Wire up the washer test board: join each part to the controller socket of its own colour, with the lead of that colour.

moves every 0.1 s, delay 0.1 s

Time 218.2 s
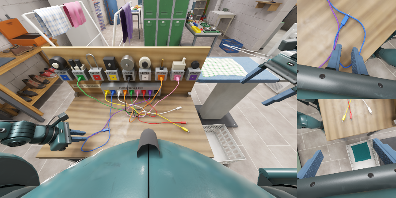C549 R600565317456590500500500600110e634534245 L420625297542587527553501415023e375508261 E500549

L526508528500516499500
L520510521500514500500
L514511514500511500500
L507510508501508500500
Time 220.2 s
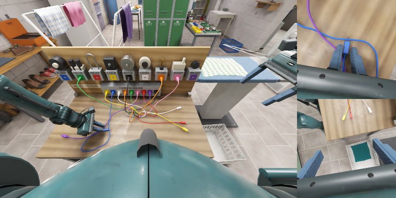C549 R600565317456590500500500600110e634534245 L434637311548587512524500403019e394516291 E500549

R500512500e500512500 L500499500e504499498
R500514500e500515500 L500499499e505499498
R500514500e500515500 Le505499498
R500513500e500513500 L500500500e505500498
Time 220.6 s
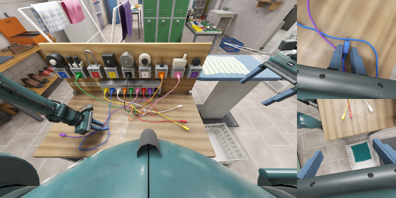C549 R600566317456590500500500600110e634533245 L434631311548587512524501403019e395510291 E500549

R500509500e500509500 L500501500e504501498
hold
hold
hold
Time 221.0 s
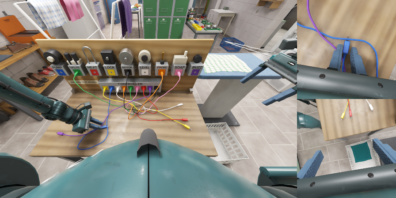C549 R600565317456590500500500600110e634534245 L434628311548587512524501403019e397506290 E500549

hold
hold
L502501501499499500500
L503503501e497505500
L503507501e493509499
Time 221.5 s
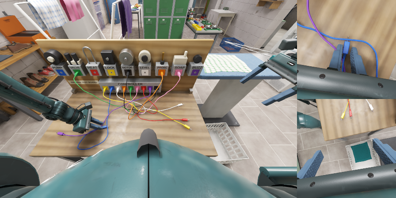C549 R600565317456590500500500600110e634534245 L434628311548587512524500403019e397507290 E500549

L501510501e492512499
L500510500e494512500
L500507500e494509499
L500504500
